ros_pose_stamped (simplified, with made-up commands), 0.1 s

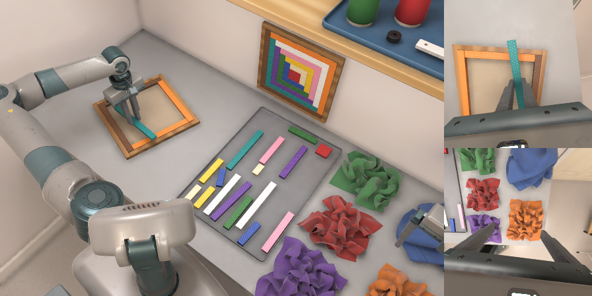R 520 -333 281, 0 0 -100, 0 -100 0, 128. L 410 631 69, 0 -6 -100, -100 1 0, 21. Camera -31 -240 1172, 42 41 -81, 70 -72 -1
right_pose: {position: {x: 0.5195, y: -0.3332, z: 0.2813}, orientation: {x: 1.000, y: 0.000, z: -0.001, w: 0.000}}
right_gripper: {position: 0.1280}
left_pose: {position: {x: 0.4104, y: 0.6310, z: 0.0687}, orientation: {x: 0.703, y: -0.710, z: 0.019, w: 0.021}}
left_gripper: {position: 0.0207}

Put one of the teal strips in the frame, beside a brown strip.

right_pose: {position: {x: 0.5196, y: -0.3333, z: 0.2817}, orientation: {x: 1.000, y: 0.000, z: -0.001, w: 0.000}}
left_pose: {position: {x: 0.3888, y: 0.6800, z: 0.0577}, orientation: {x: 0.636, y: -0.772, z: 0.017, w: 0.023}}
left_gripper: {position: 0.0000}
